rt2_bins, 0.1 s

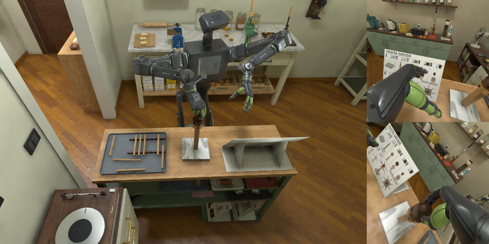R 510 -205 1152, 0 0 -100, 95 32 0, 27, tips 14 26 124, 24 67 125, 7 69 125, -10 41 57, -21 41 52. L 465 54 1141, 21 -62 -76, -95 -31 -1, 96, tips 15 12 123, 21 -106 124, 4 -106 125, -13 -107 122, -28 -104 102. Base. Camera 1326 -527 1999, -67 19 -72, 26 97 2

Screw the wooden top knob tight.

0 128 128 128 128 128 90 221 128 128 128 128 128 128 128 128 128 128 128 128 128 128 128 128 128 128 128 128 128 0 128 128 128 128 128 128 128 128 128 128 128 128 128 128 128 128 128 128
